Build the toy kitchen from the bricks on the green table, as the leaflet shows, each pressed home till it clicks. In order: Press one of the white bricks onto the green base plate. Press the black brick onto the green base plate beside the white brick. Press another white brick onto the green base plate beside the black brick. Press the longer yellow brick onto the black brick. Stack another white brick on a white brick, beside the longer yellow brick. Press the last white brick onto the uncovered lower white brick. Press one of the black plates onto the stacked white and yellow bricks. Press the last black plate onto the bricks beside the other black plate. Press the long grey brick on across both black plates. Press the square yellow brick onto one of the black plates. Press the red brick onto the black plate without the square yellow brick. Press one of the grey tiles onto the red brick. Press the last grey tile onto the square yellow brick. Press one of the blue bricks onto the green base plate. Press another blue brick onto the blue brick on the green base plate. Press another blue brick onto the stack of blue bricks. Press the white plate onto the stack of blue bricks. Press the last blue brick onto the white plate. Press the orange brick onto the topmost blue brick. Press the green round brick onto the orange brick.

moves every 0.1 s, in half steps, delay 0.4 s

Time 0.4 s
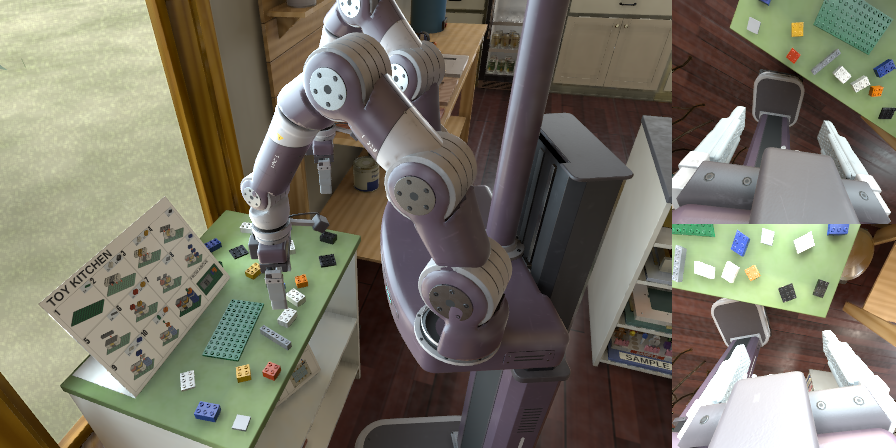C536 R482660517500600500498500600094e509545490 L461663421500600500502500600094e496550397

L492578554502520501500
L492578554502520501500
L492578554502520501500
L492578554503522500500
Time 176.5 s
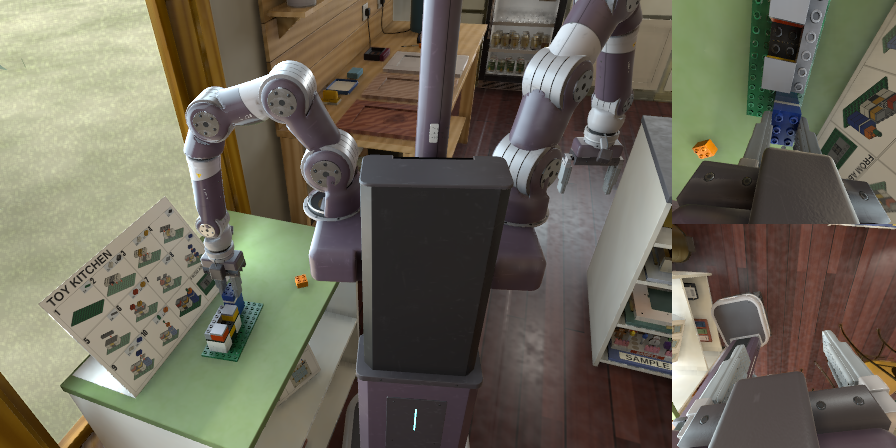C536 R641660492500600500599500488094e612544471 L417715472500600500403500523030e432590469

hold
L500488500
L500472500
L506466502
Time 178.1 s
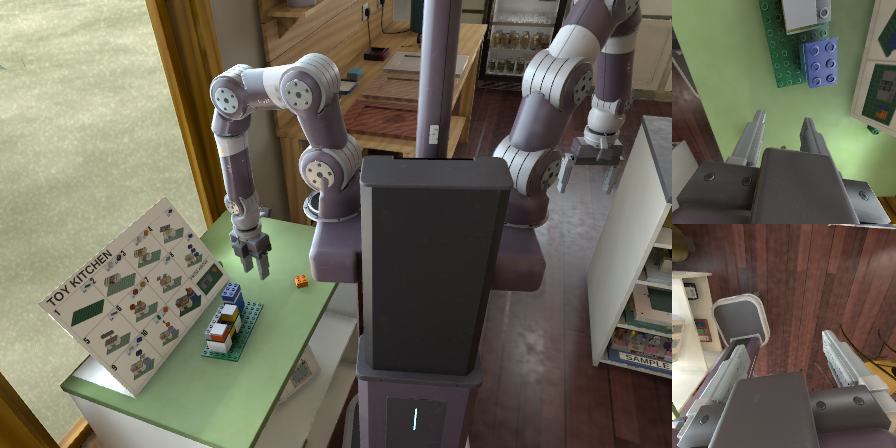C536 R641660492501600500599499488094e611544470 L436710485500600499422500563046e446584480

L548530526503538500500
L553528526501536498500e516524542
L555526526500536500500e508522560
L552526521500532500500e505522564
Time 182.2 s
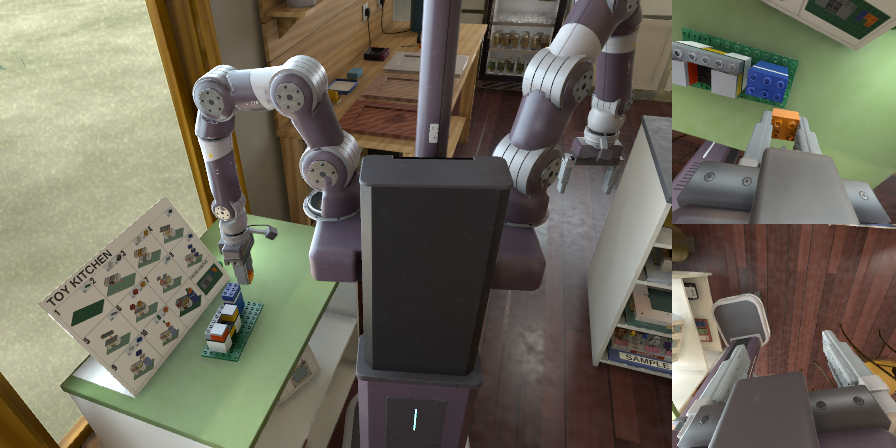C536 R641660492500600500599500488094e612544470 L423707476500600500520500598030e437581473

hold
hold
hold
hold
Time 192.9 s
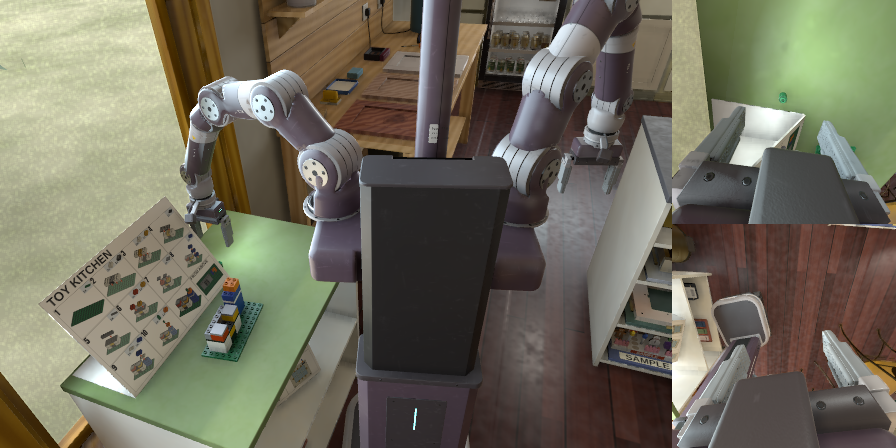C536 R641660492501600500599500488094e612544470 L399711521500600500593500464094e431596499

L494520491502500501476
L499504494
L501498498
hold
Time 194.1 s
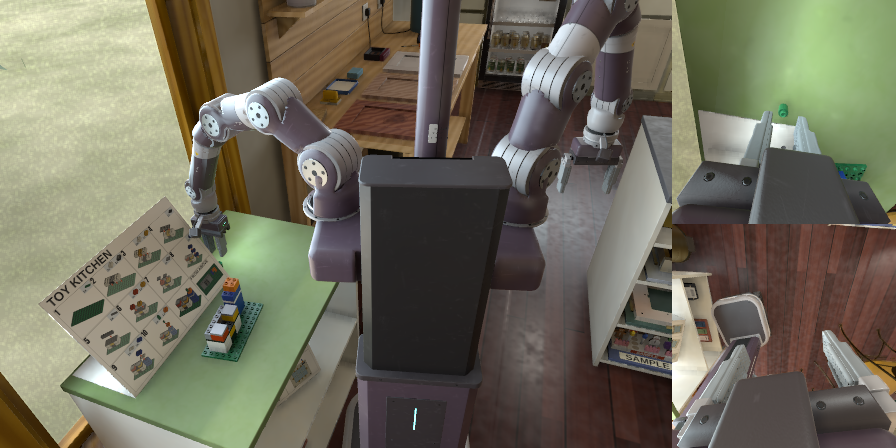C536 R641660492501600500599499488094e612544470 L398716521500600500593500464030e431601499

hold
hold
hold
hold
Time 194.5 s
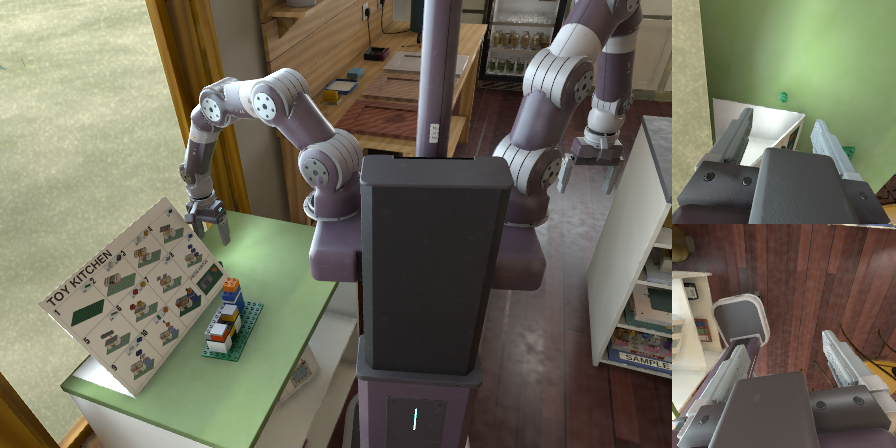C536 R641660492501600500599500488094e612544471 L397708519500600500593500464094e432594497

hold
L506512509
L511528516
L506554509
L501572498499500502460
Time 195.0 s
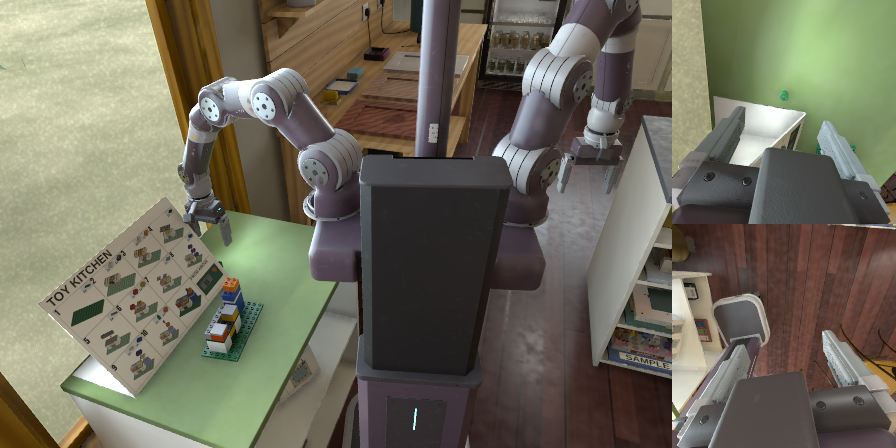C536 R641660492501600500599499488094e612544471 L397708519500600500593500464094e432594497

L496564489500500503460
L494544485502500501460
L496522489502500501466
hold
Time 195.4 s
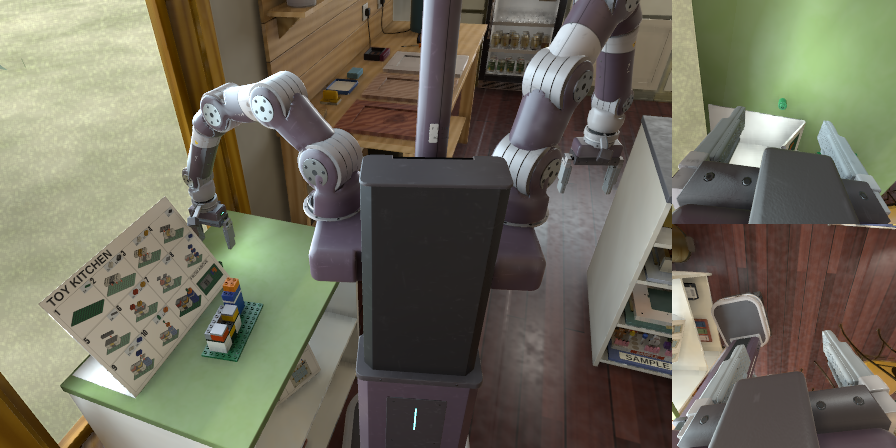C536 R641660492500600500599500488094e612544470 L398717521501600500593499464094e431604499

L501498498500500500500
hold
hold
hold
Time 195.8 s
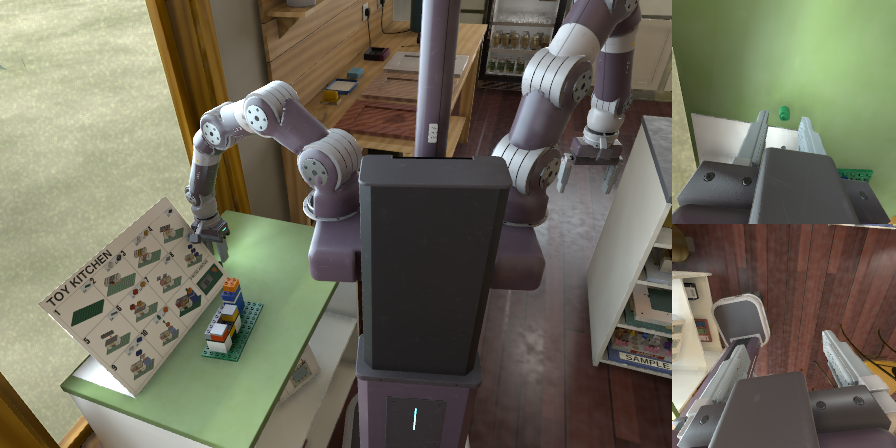C536 R641660492501600500599499488094e612544470 L397725519500600500593500464030e429609499

L508478503
L514454508
L513432510
L506422505500500500540
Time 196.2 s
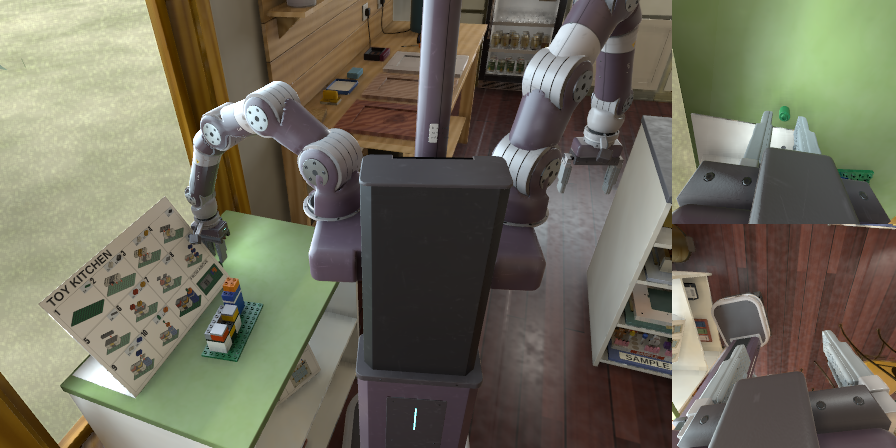C536 R641660492501600500599499488094e612544471 L397725519500600500593500464030e429609499

L495438494500500500540
L488464486500500500540
L490484487500500497524
L496496495
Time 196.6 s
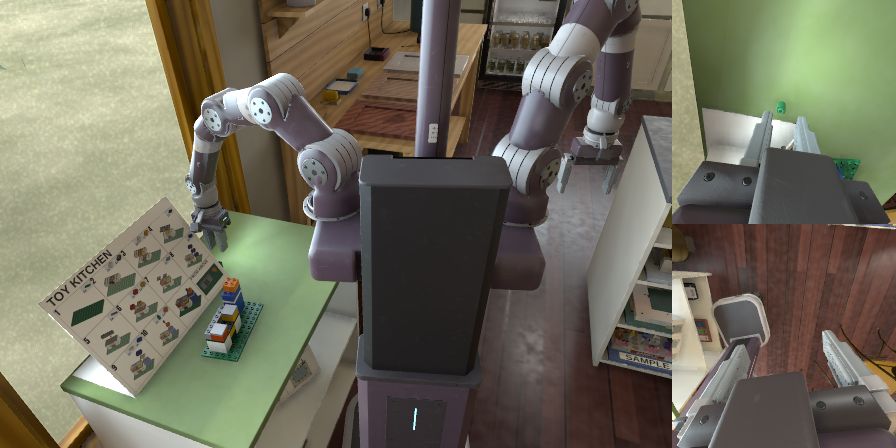C536 R641660492501600500599499488094e612544471 L399712521499600500593501464045e432597499

L500498500500500500500
hold
L501498498
L501502498
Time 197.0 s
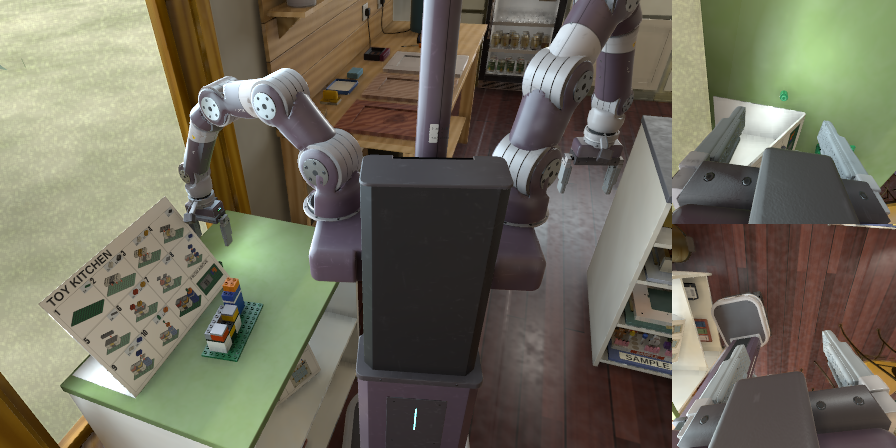C536 R641660492501600500599499488094e612544470 L397708519500600500593500464094e432594497

L507512508
L511528516
L506554509
L500572500500502500460
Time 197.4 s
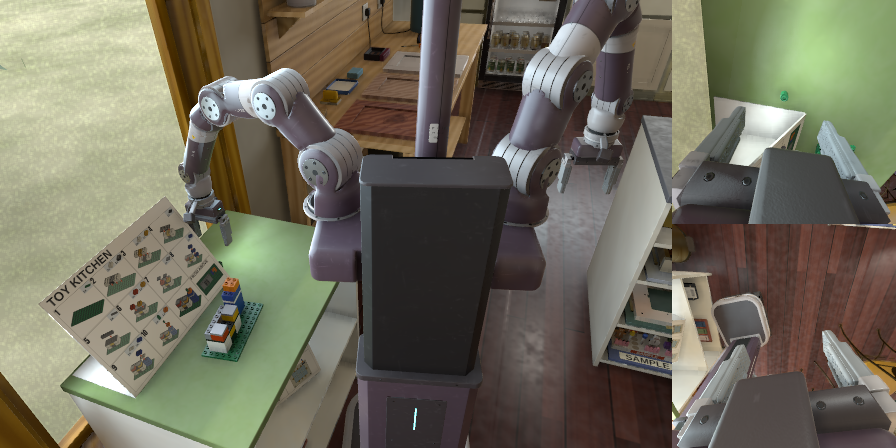C536 R641660492501600500599500488094e612544471 L397708519500600500593500464094e432594497

L496564489500502500460
L492544484502500501460
L494520488502500501466
hold
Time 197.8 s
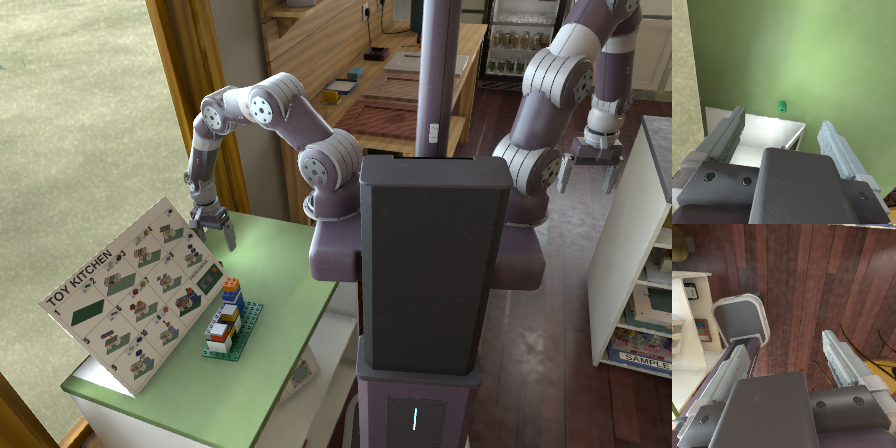C536 R641660492500600500599500488094e612544470 L399719521501600499593499464094e430604499

hold
hold
hold
hold
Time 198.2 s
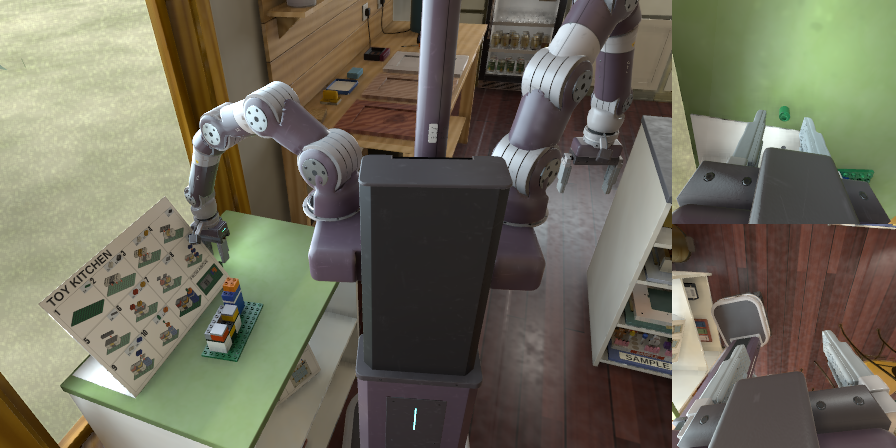C536 R641660492501600500599499488094e612544470 L397725519500600500593500464030e429609499

L505478504
L511454508
L511432508
L508424506499498502540
L498440496500498500540
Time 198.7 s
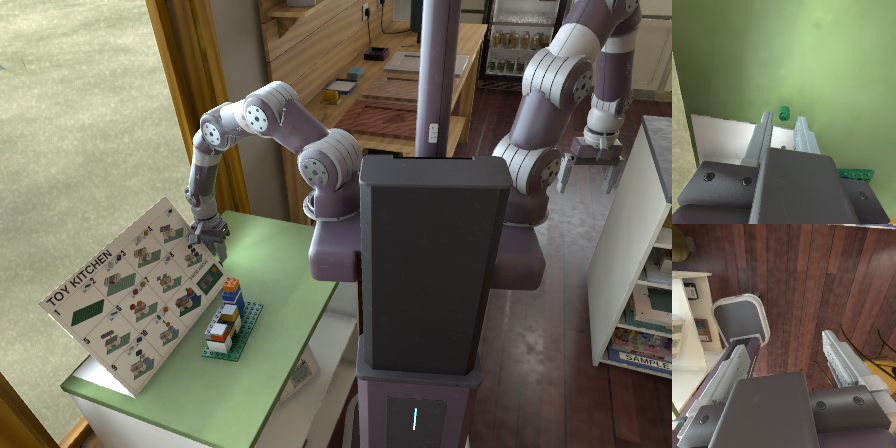C536 R641660492501600500599499488094e612544471 L397725519500600500593500464030e429608499

L489464484500500497540
L490484487498502499534
L496496495500500500500
hold
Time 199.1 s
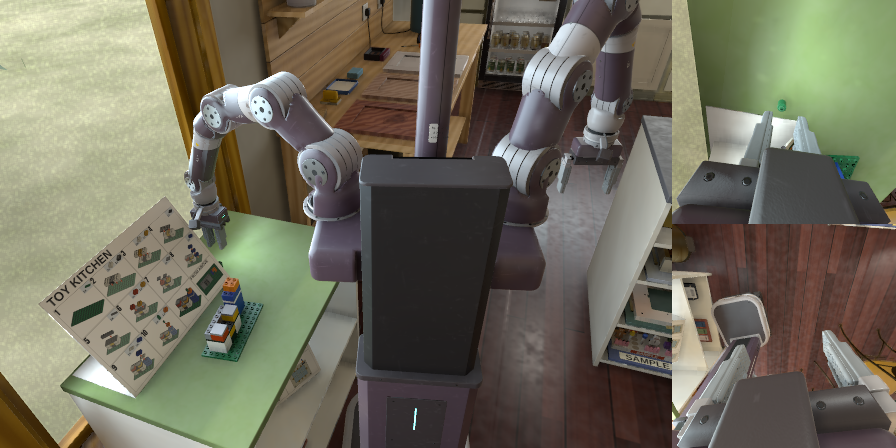C536 R641660492501600500599499488094e612544471 L399711521499600500593501464045e432595498

L501498498
hold
hold
L504510508
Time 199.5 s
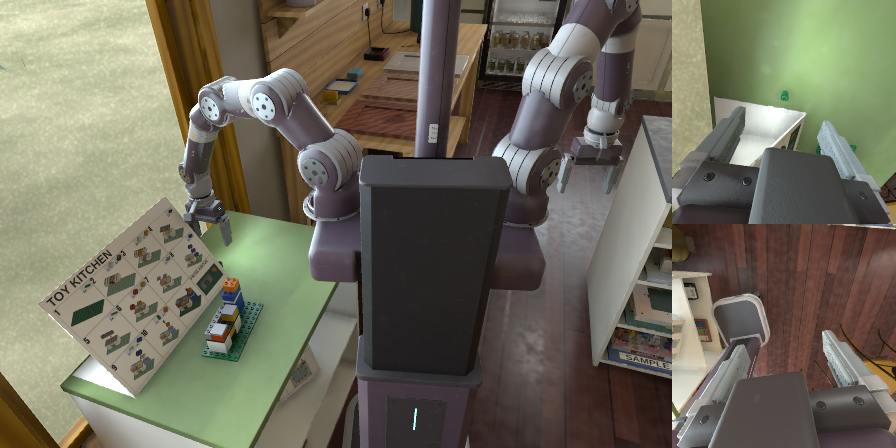C536 R641660492501600500599499488094e612544471 L397708519500600500593500464094e432594497

L508528516
L504554511
L498572499500500500460
L496564489500500500460
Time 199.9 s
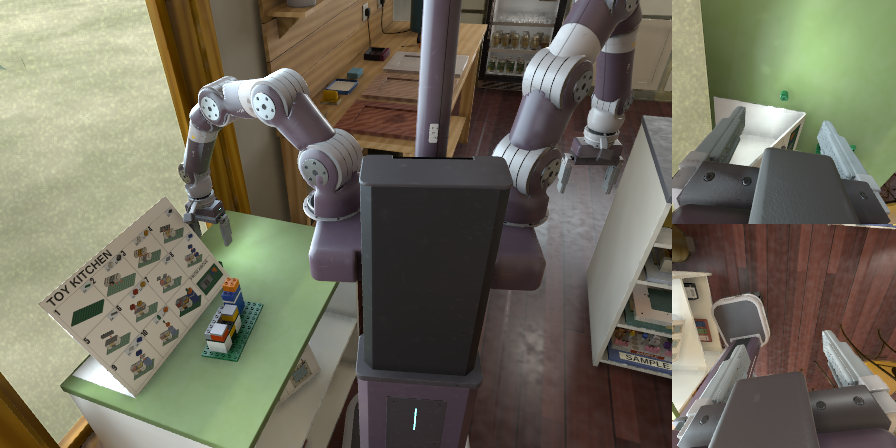C536 R641660492501600500599500488094e612544471 L397708520500600500593500464094e432594497

L495544484502500501460
L497520488502500501476
L501504496
hold
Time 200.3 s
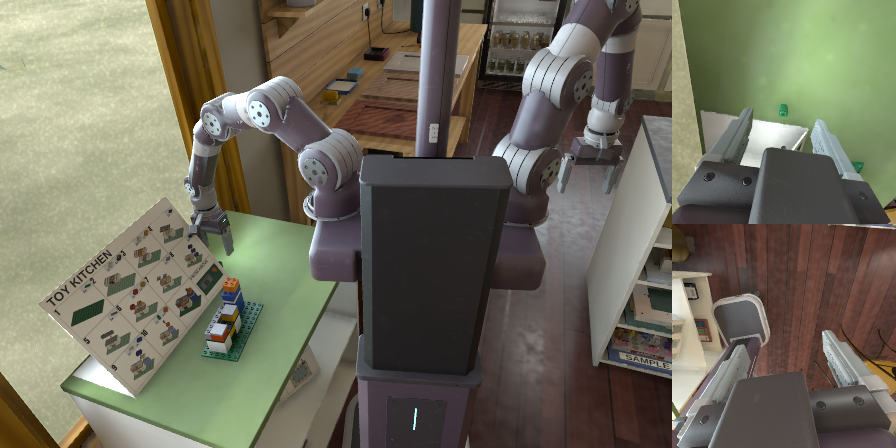C536 R641660492500600500599500488094e612544470 L398721521501600499593499464060e430604499

L501498498
hold
hold
hold
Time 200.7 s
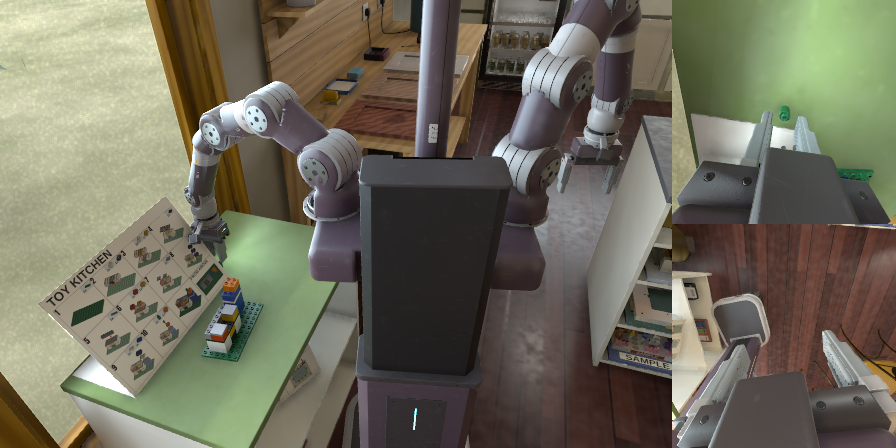C536 R641660492501600500599500488094e612544471 L397725519500600500593500464030e429609499

L509478504
L513456510
L511434508
L508422503500500500540
L496438495500500500540
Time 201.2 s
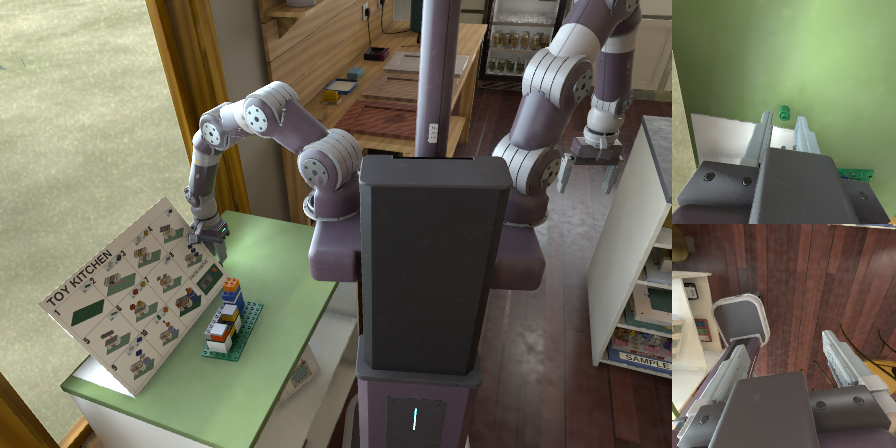C536 R641660492501600500599499488094e612544471 L397725519500600500593500464030e429609499

L488464486498500499540
L490484487498500499524
hold
hold
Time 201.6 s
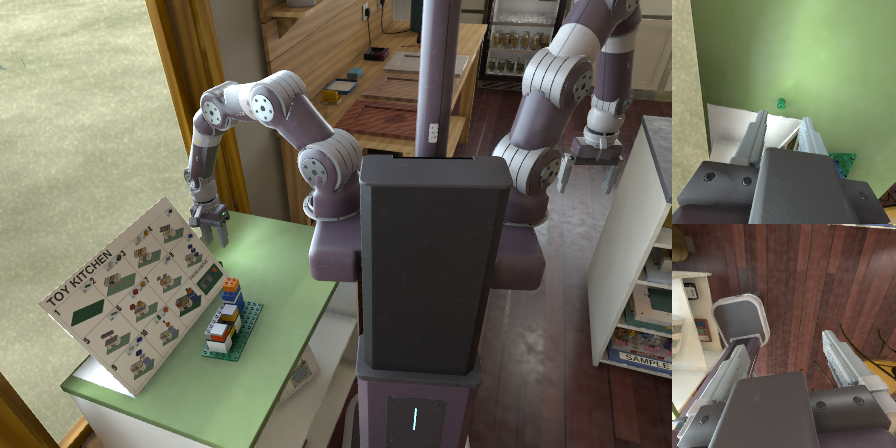C536 R641660492501600500599499488094e612544471 L399710521499600500593501464070e432595498

hold
hold
hold
L508512506
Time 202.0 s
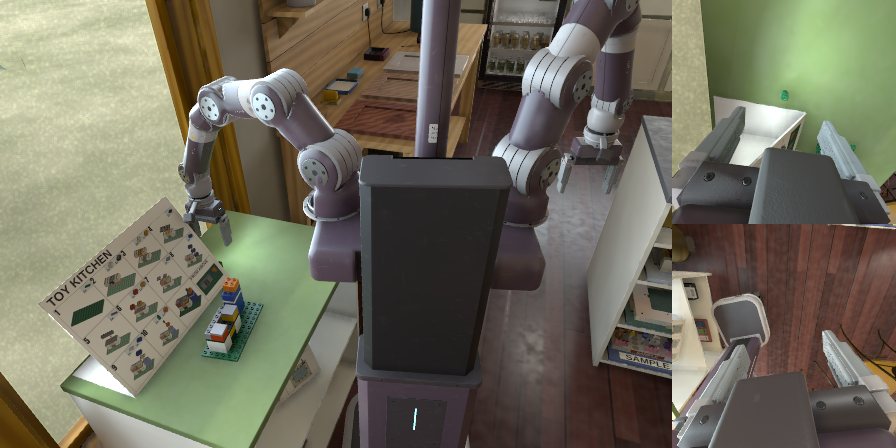C536 R641660492501600500599499488094e612544471 L397708519500600499593500464094e432594497

L514528511
L511554508
L503574502503502500460
L493564492503502500460
L488542486502500501460
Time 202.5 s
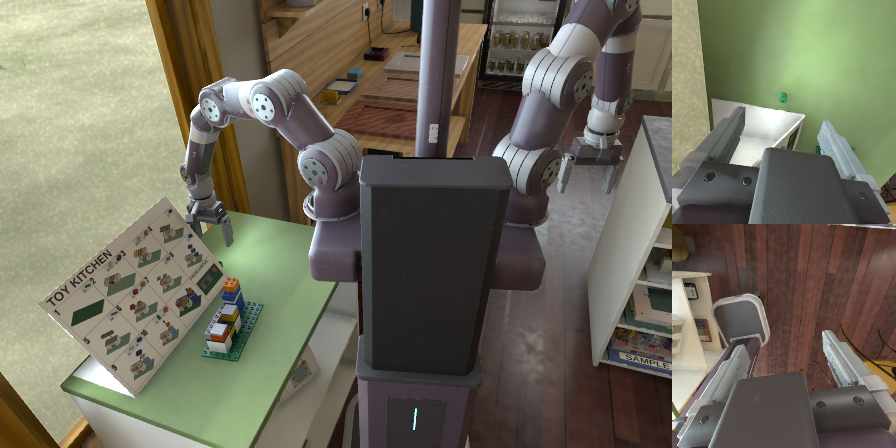C536 R641660492501600500599500488094e612544470 L399711521500600499593500464094e432596499

L493520490500500500469
hold
L501498498
L501498498
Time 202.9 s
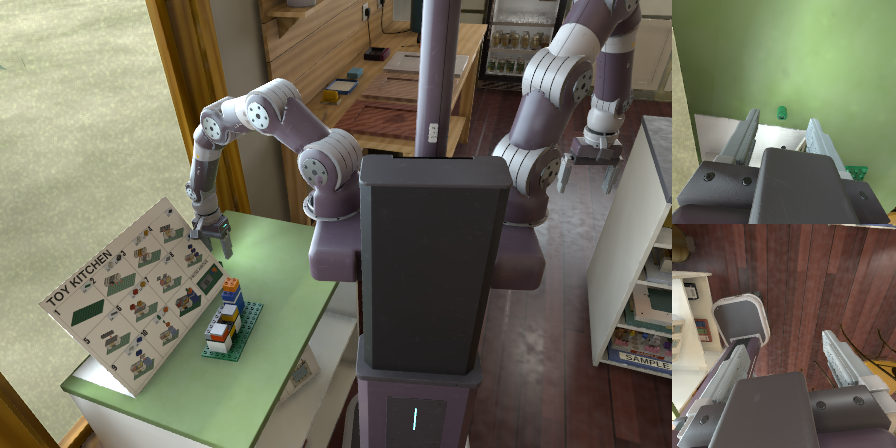C536 R641660492501600500599499488094e612544470 L398724520500600500593500464052e429608499

hold
hold
L508478503
L513456510500500503500
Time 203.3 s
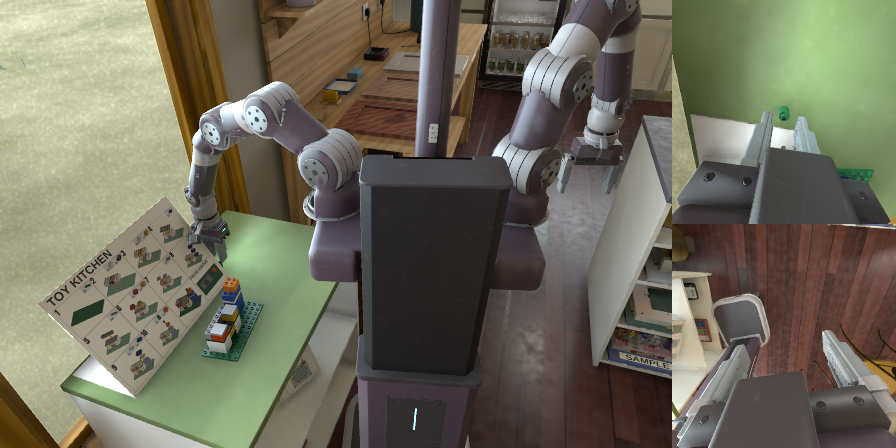C536 R641660492501600500599500488094e612544471 L397725519501600500593499463030e429609499

L511432508
L508422503500500500540
L496438495500500497540
L488466486500500497540
L488486489500500500525
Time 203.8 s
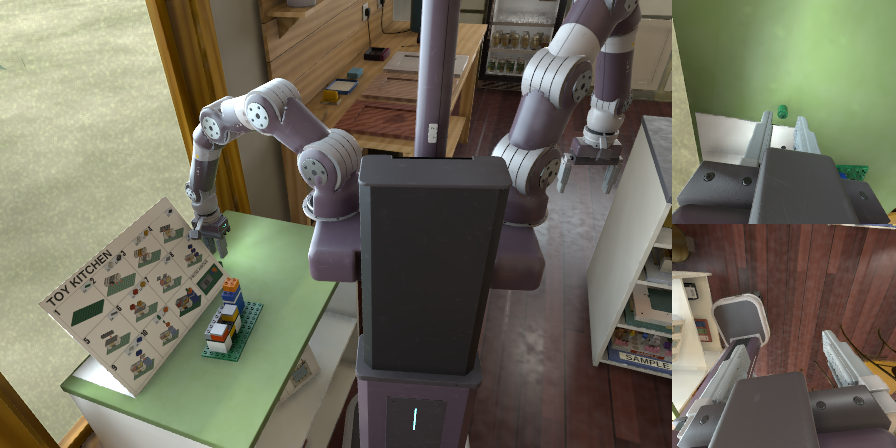C536 R641660492501600500599499488094e612544471 L398721521500600500593500463030e430604499

L494494495500500500500
hold
hold
hold
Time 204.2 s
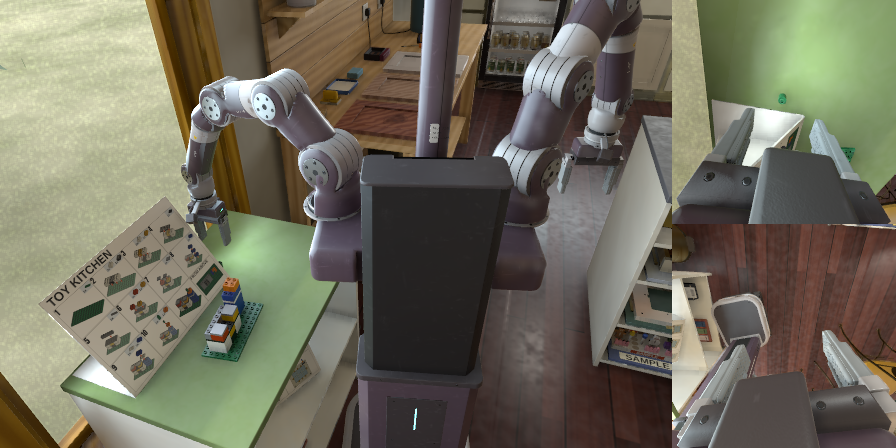C536 R641660492500600500599500488094e612544471 L398708520500600500593500464094e432594497

hold
L509512504
L516528509
L508554506500498500500
L498572499500498500460
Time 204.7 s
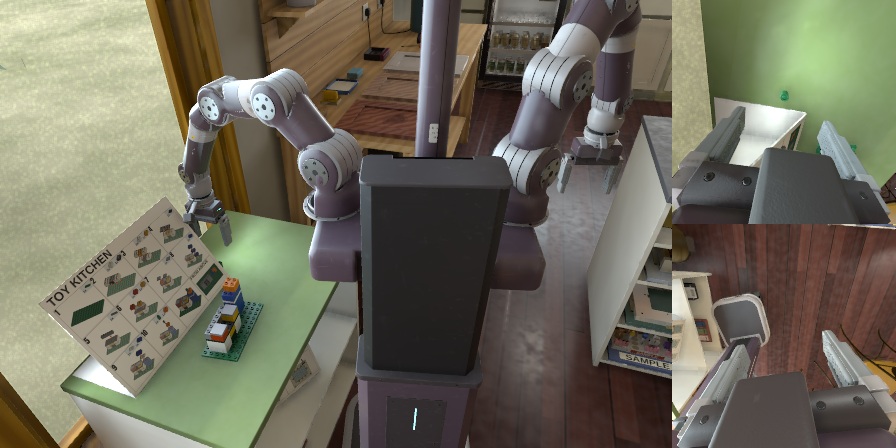C536 R641660492501600500599499488094e612544470 L397708519500600500593500464094e431594497

L490564493500500500460
L491544488500500500460
L496522492502500501476
hold
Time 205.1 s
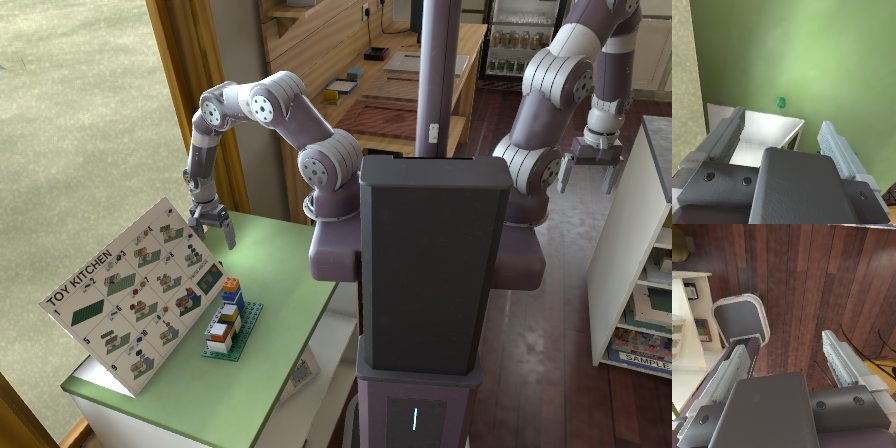C536 R641660492500600500599500488094e612544470 L399714521500600500593500464094e431599499

hold
hold
hold
hold
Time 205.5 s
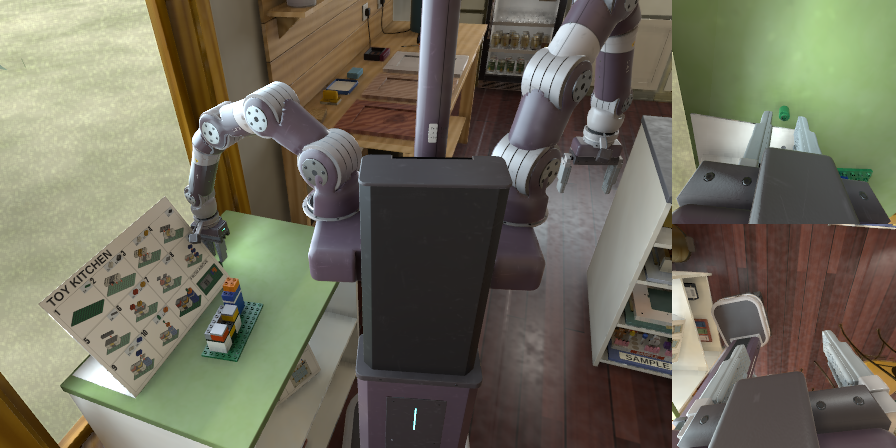C536 R641660492501600500599499488094e612544470 L397725520500600500593500464030e429609499

L508478503
L512454507
L511432508
L506424505498500499540
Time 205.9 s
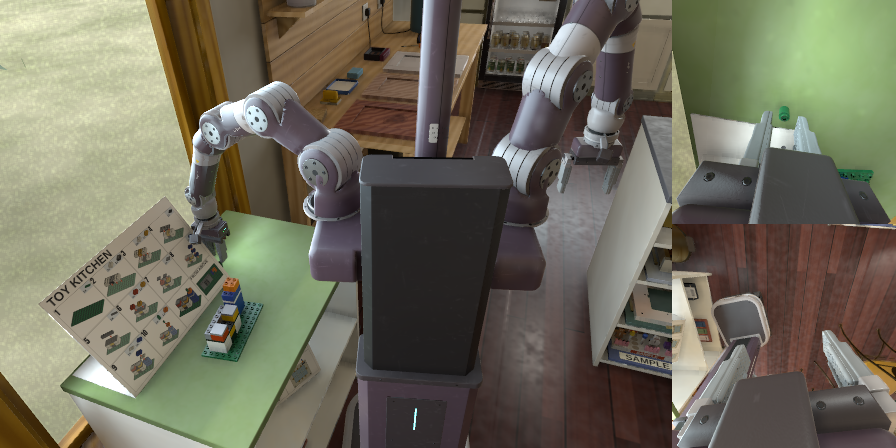C536 R641660492501600500599499488094e612544471 L397725519500600500593500464030e429609499

L496440495498500499540
L487464488500500500540
L488484489500500500524
hold
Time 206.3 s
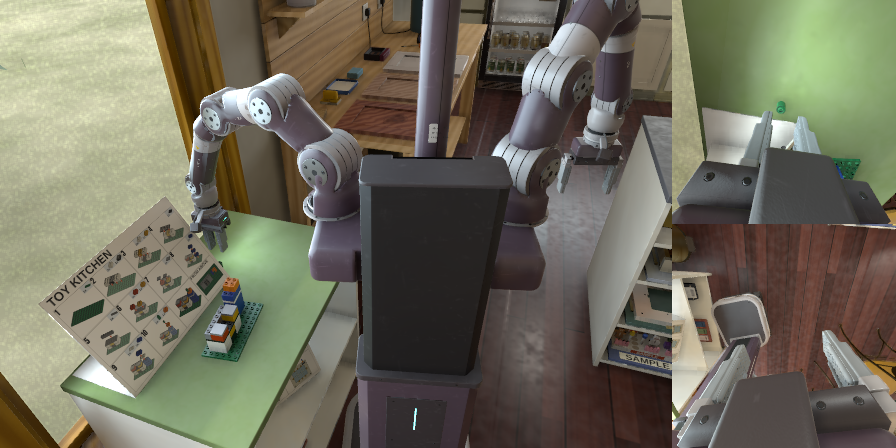C536 R641660492501600500599499488094e612544471 L399714521500600500593500464031e431601499

hold
L501498498
L503498500
L507510508
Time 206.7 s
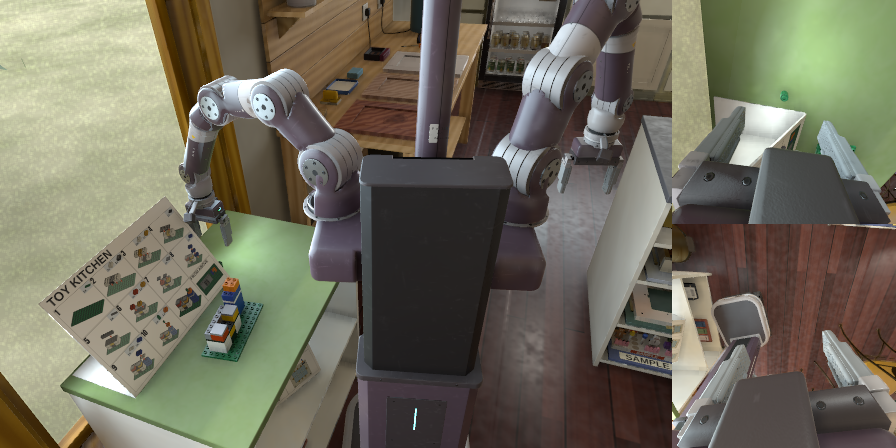C536 R641660492501600500599499488094e612544470 L397708519500600500593500464094e431594497

L511528516
L507554510
L500572500500500500460
L493566490501500498460
L490544483502500501460
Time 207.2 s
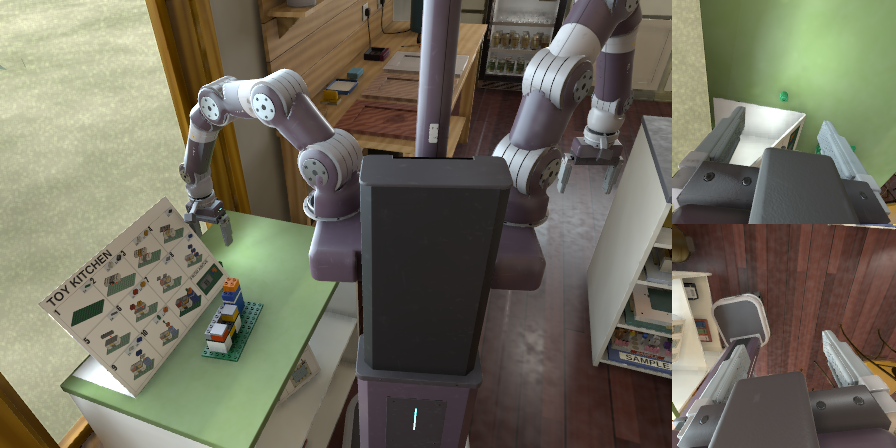C536 R641660492501600500599500488094e612544471 L398709520500600500593500464094e431595498

L495520486502500501469
hold
hold
hold
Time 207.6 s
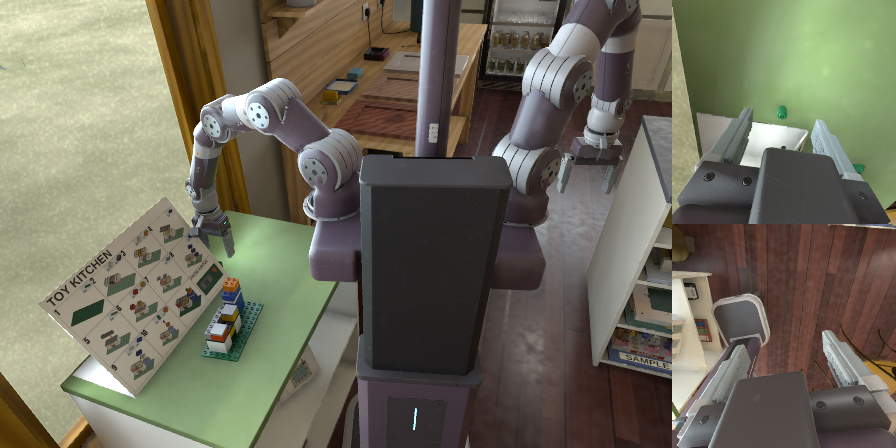C536 R641660492501600500599500488094e612544470 L398724520501600499593499464054e429608499

hold
hold
L508478503
L513454510
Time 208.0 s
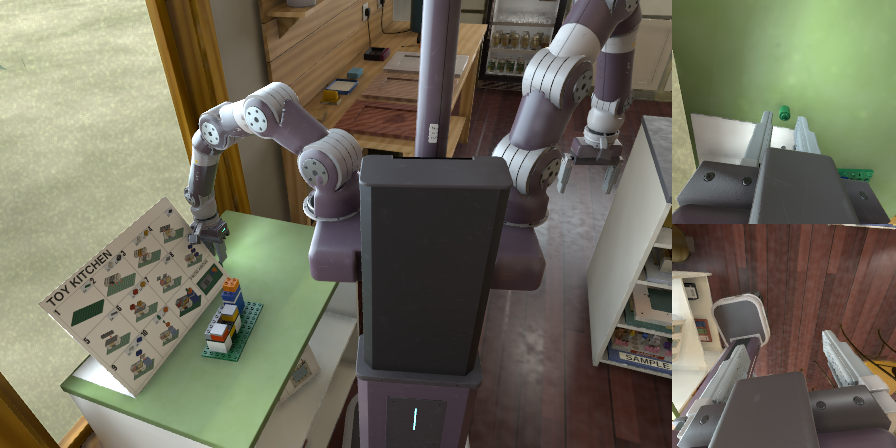C536 R641660492501600500599500488094e612544471 L397725519501600500593499464030e428609499

L510432510
L506424505499500502540e520440493
L498440493500500500540
L488464486501500498540
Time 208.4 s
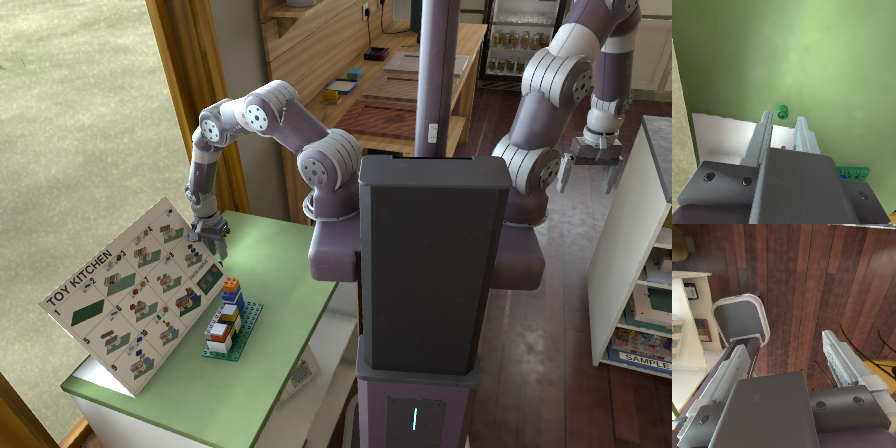C536 R641660492501600500599499488094e612544471 L398721521500600500593500464030e430604499

L488484489500500497525
hold
hold
hold
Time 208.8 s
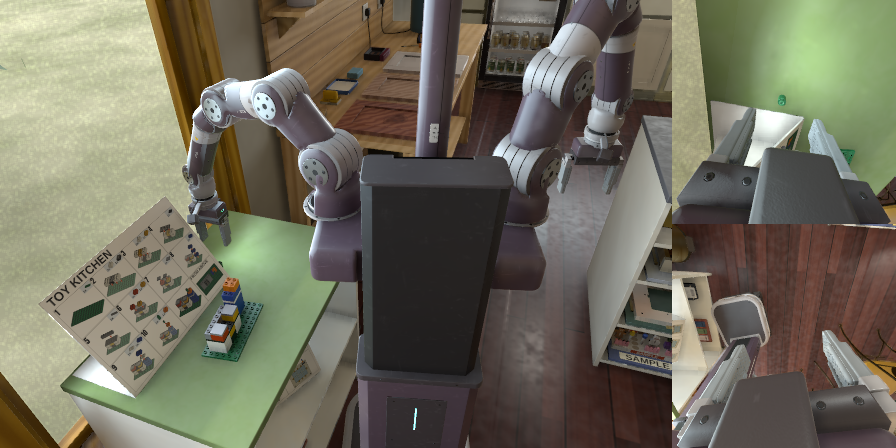C536 R641660492500600500599500488094e612544471 L398709520500600500593500464079e432595498

hold
hold
L509510504500500503500
L514528511
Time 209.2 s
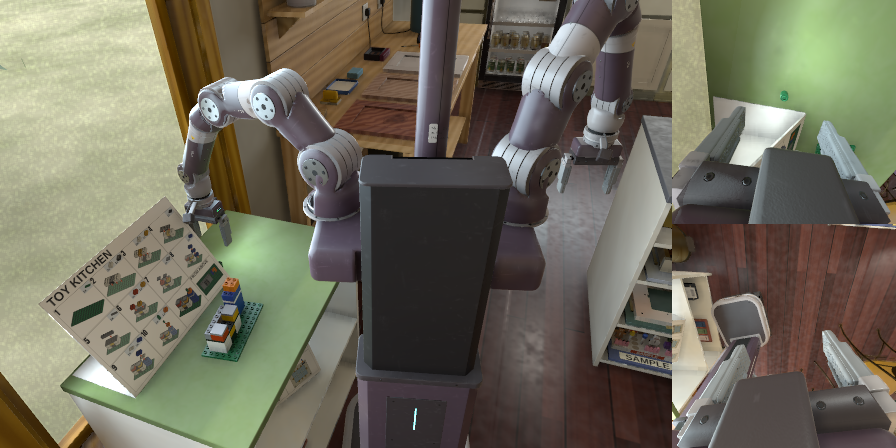C536 R641660492501600500599499488094e612544471 L397708519501600500593499464094e432594497

L510556507
L500574503500500500460
L492564494500500500460
L488542486502500501460
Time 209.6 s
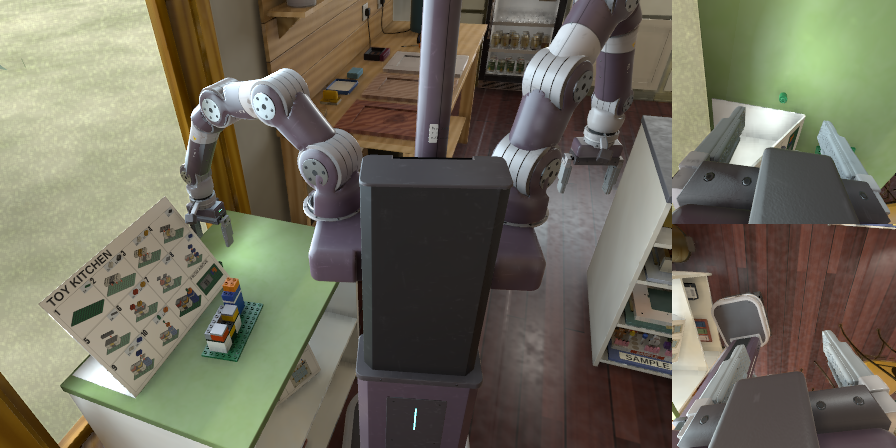C536 R641660492501600500599500488094e612544470 L399711521500600500593500464094e432596498

L491520488502500501476
hold
hold
hold
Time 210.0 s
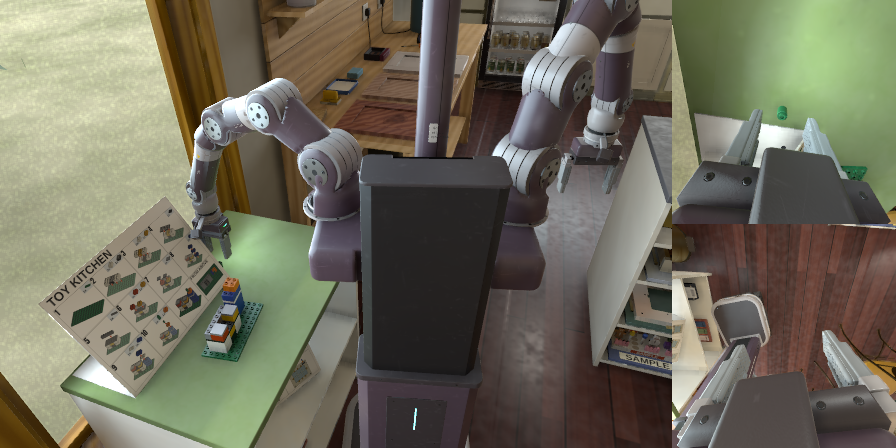C536 R641660492501600500599499488094e612544470 L398724520500600500593500464039e429608499

hold
L501498498
hold
hold
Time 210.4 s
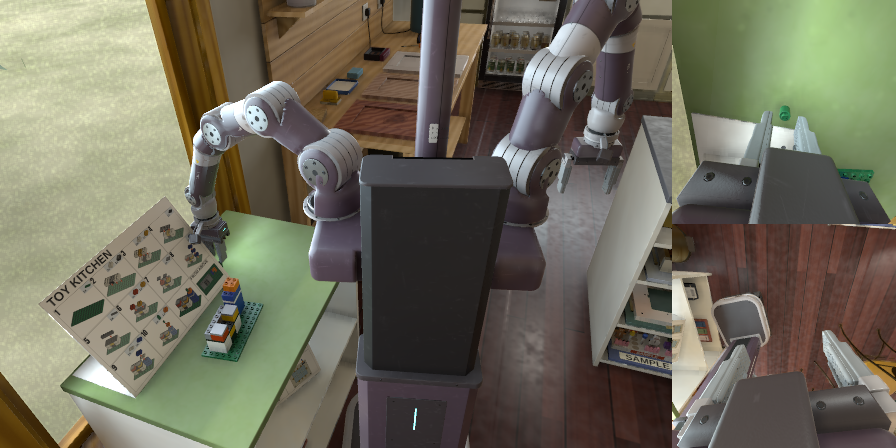C536 R641660492501600500599500488094e612544471 L397725519500600500593500464030e429609499

L506478505
L510456510
L510434510
L508424506500500500540
L499438494500500500540
L489462484500500500540
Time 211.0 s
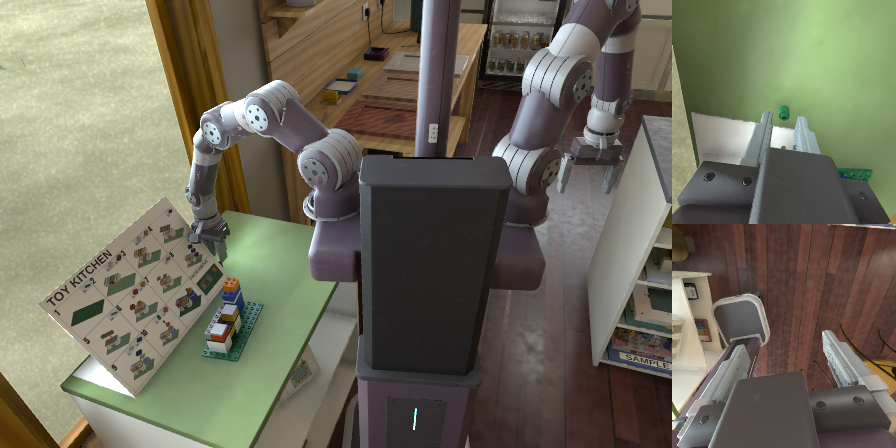C536 R641660492501600500599499488094e612544471 L398723520500600500593500464030e430608499

L490484487498500499534
hold
L500498497
hold
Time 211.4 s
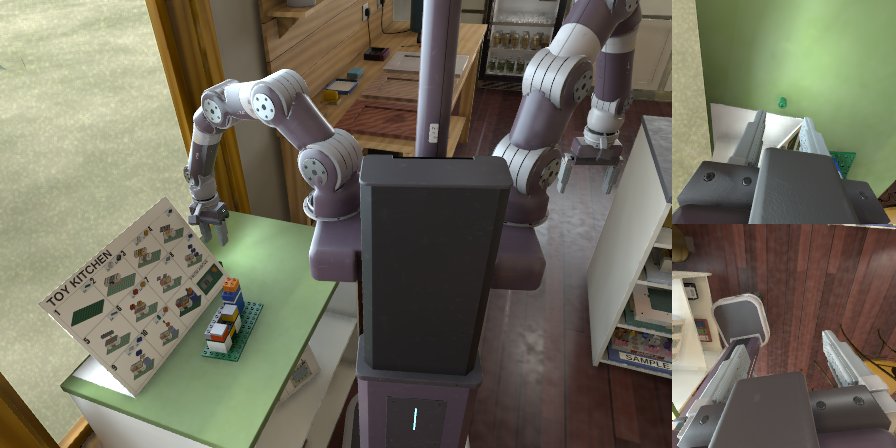C536 R641660492501600500599499488094e612544471 L399710521499600500593501464060e432595498

hold
hold
hold
L507512508501500498500
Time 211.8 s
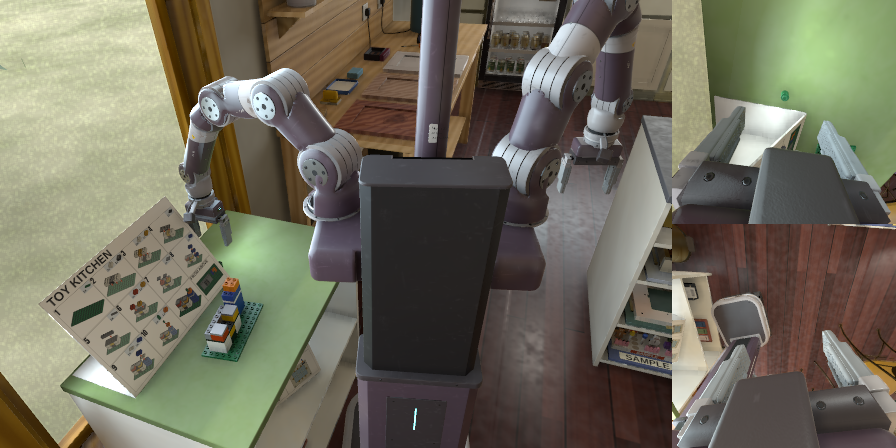C536 R641660492501600500599499488094e612544471 L397708519500600499593500464094e432594497

L514528515
L507554510
L497572500502502501460
L492564491502502501460
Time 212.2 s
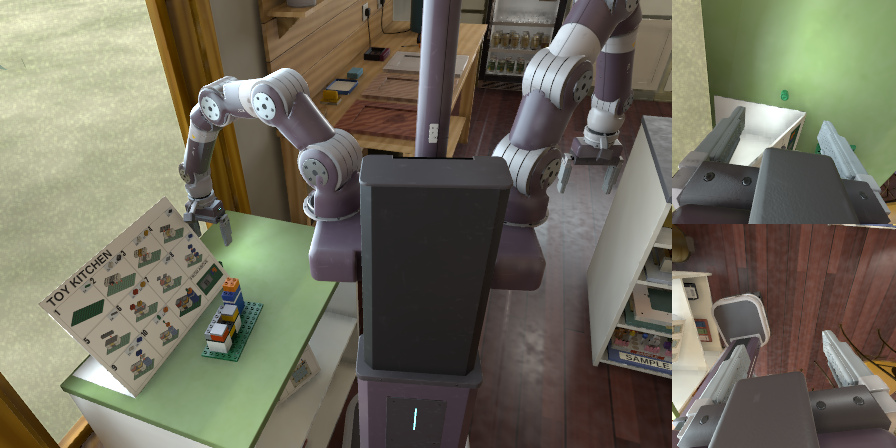C536 R641660492501600500599499488094e612544471 L397708520500600499593500464094e432594497

L494544485502500501460
L497522488502500501476
hold
hold
